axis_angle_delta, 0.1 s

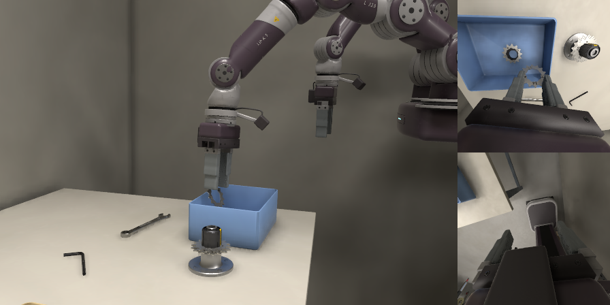R 343 67 207, 0 0 -100, 0 -100 0, 94. L 511 442 119, 1 9 -100, 13 99 10, 37. Camera 206 1208 308, 34 -93 -15, -94 -35 3

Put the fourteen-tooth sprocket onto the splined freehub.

right position: 0.0 0.0 0.0; rotation: 0.69 -0.73 0.02 0.1
left position: -1.8 1.8 2.2; rotation: 0.51 0.36 -0.79 18.7; gripper: 2.6
